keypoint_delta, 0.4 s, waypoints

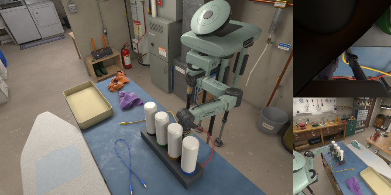R 133 882 599, 0 100 0, -58 0 82, 13. Base. Camera 922, -6 64 77, 100 9 0

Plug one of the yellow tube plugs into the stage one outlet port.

R501500501509500487491500512 B500500500
